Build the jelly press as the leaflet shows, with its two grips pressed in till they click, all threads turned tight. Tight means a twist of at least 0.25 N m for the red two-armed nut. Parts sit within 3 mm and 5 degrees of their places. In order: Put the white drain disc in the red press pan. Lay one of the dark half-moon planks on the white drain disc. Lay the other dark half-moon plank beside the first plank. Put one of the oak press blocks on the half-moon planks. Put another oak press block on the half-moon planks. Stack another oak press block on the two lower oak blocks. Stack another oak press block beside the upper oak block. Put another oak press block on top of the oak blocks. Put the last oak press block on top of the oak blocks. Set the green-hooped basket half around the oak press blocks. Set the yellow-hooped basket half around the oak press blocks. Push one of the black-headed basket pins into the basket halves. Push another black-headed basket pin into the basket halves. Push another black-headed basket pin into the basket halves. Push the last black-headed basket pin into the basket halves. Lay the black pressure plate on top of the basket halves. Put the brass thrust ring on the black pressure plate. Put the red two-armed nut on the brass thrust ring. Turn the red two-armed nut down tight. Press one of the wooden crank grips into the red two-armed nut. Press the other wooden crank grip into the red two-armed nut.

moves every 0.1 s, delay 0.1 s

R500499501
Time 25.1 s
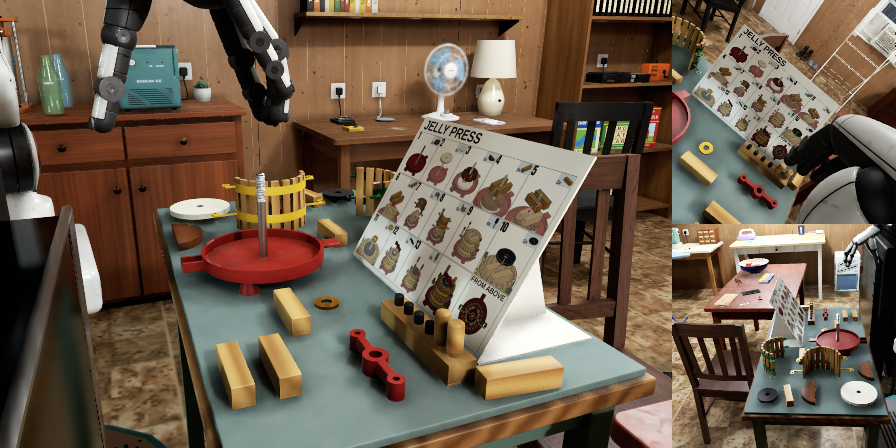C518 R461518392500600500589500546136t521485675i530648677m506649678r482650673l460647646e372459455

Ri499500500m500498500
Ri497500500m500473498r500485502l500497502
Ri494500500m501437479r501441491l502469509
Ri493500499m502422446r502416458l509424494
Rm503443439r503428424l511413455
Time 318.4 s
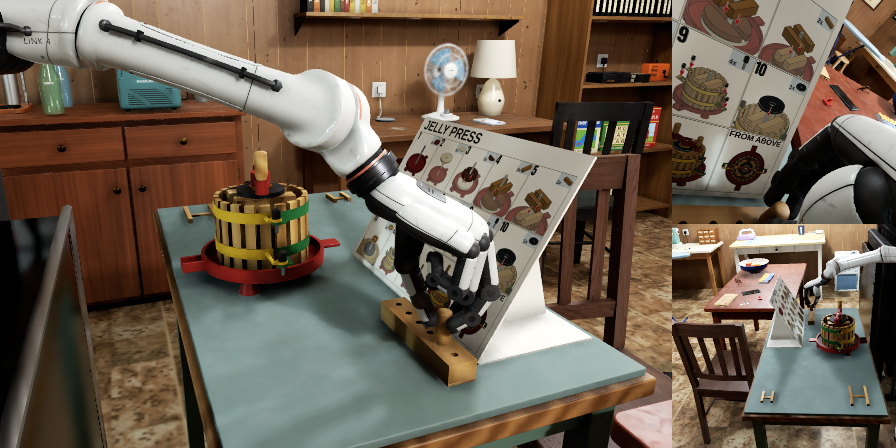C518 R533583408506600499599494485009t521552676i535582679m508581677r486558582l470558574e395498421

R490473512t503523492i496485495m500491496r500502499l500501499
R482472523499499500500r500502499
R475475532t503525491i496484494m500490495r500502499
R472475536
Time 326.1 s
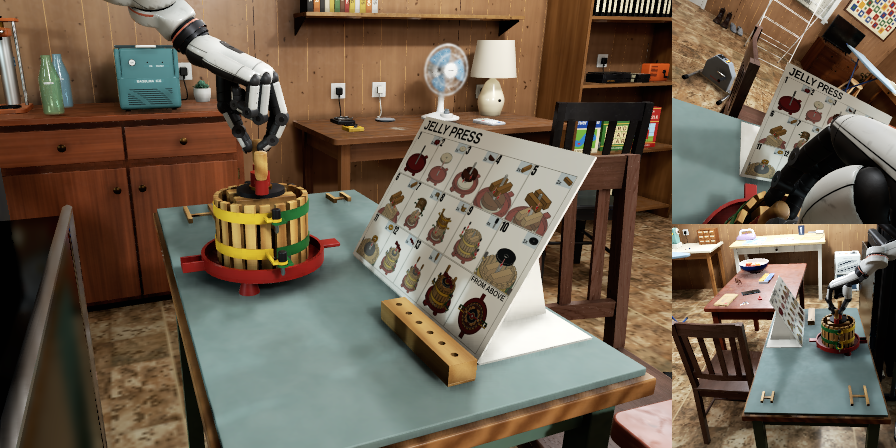C518 R463545500509600502599491492008t521552676i534583678m509581677r485562579l469560572e338460441

R500496499t500500499i501500500m500499500l500500501
R499495499t500499500i500501500m500501500l500500501
Rt500499500i500502500m500502500l501500500
R499497499t500499500i500502500m500502500l501500500
R499498499t500498499i500502499m500502499
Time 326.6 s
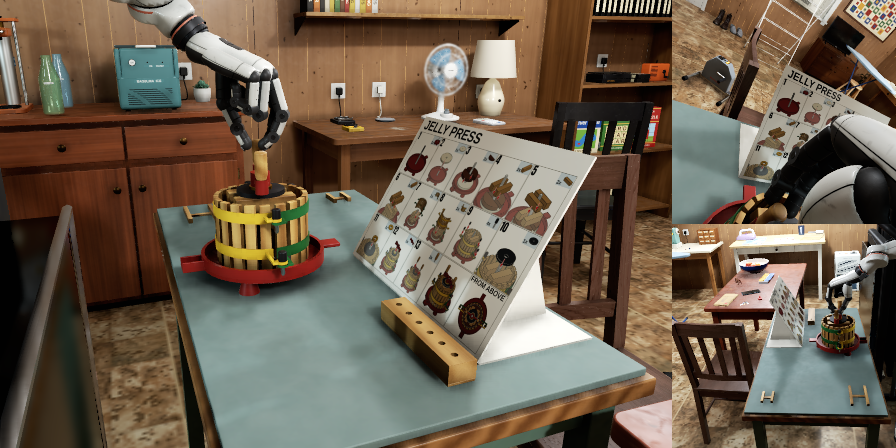C518 R463543500509600502599491492014t520549676i535585679m509584678r485562579l468560572e338460441

R499492499t501491499i499508499m500509499r501497504l501497503
R498485499t501486500i499512499m500515500r500498504l500498503
R492480496t501485501i499513500m500515501r500497509l500499506
R484478492m500509501r500499506l501499504
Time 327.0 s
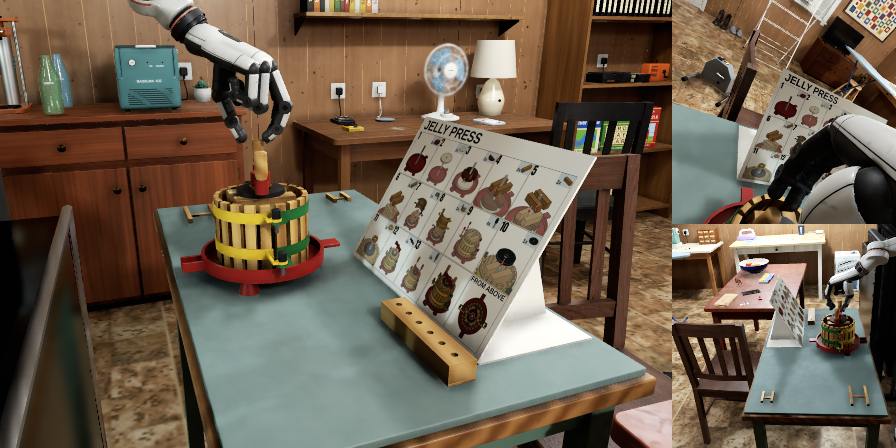C518 R462539500509600502599491492035t521539676i534595678m509595677r486559583l468557575e337459441

R472481486r500499504l502497505
R462484481t500499500r500500503l502498505
R458486479r500500503l501498504
R460487480r500500503l500500503
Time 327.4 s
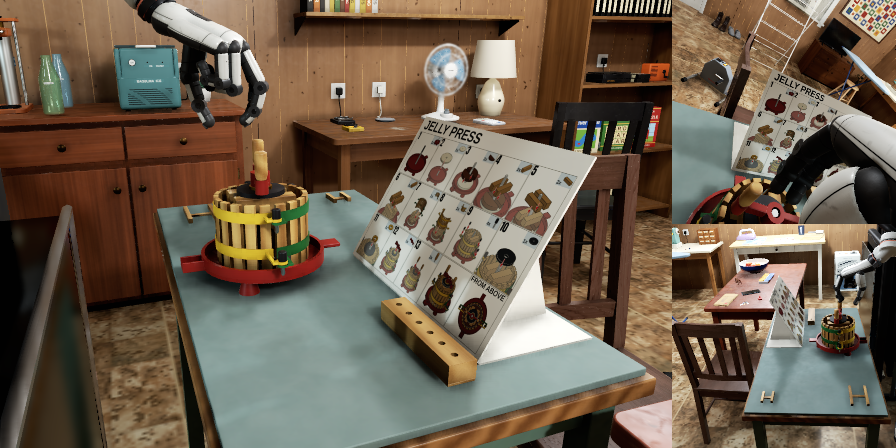C518 R449531493510599503599490492047t521532677i534600678m509601678r486558589l470555581e326457434

R466490482r500500503l500500502
R473492486l500501502
R481495490r500499502
R488497494
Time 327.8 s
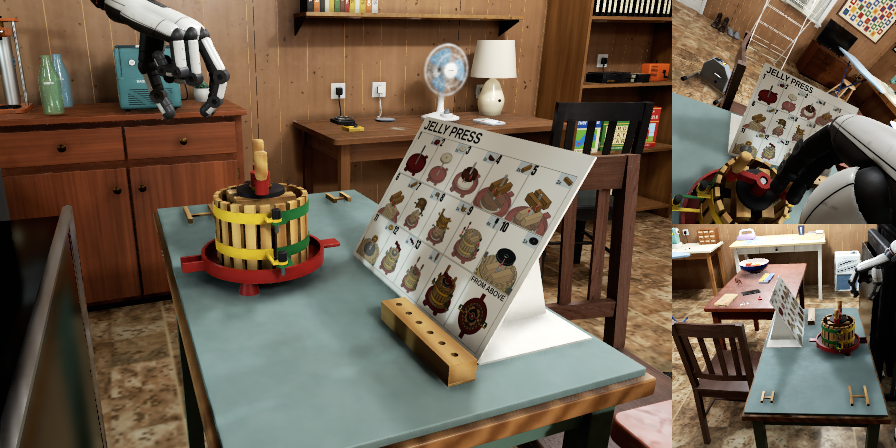C518 R435527486510599503599490492047t521532676i534600678m509601678r486558593l469555584e312458424

R494499497
R498499499500500501500
hold
hold
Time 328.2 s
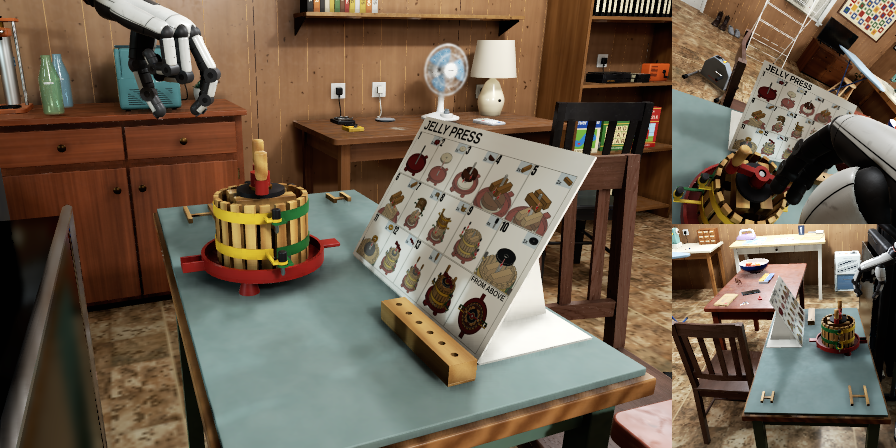C518 R433526485510600503599491492047t521532676i534600678m509601678r486557594l469555584e309458422

hold
hold
hold
hold
